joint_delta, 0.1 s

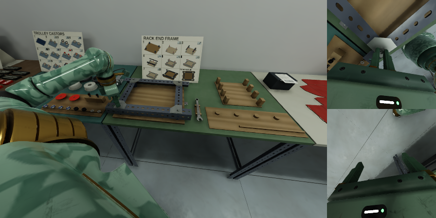R joints 41 122 -22 122 148 -99 47, 341 -457 208, 0 -1 -100, 0 100 -1, 110. L joints 140 112 -118 125 129 -129 -137, 320 494 76, 0 0 -100, -32 -95 0, 12. Torso joints 217. Base. Head 42 46. Camera 180 54 446, 51 47 -72, 67 -74 0

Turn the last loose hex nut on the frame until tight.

R499500500500500500500500 L501500499500499501499528 B500500500 E499500
